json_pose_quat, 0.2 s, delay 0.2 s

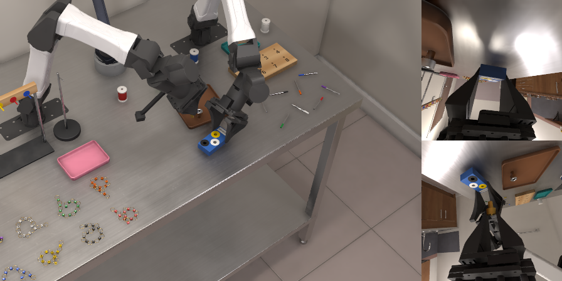R 393 11 987, 12 69 -71, -98 19 1, 18. L 434 89 873, 10 -68 -73, 99 15 -1, 45. Camera 1372 -765 2327, -49 43 -76, 61 79 5
{"right": {"position": [0.393, 0.011, 0.987], "rotation": [0.288, -0.589, 0.715, 0.244], "gripper": 0.018}, "left": {"position": [0.434, 0.089, 0.873], "rotation": [0.278, 0.604, 0.706, -0.242], "gripper": 0.045}}

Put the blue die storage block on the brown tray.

{"right": {"position": [0.396, 0.018, 0.989], "rotation": [0.291, -0.591, 0.713, 0.242], "gripper": 0.008}, "left": {"position": [0.412, 0.097, 0.915], "rotation": [0.281, 0.613, 0.699, -0.239], "gripper": 0.035}}
